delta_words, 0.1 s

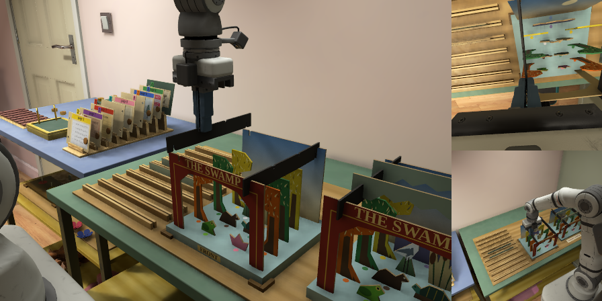R -43 196 684, 0 100 1, 70 1 -71, 2. Base. Camera 411, 0 34 94, 100 1 0

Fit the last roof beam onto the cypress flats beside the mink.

R right 3 down 1 near 2 ccw 2 close 2
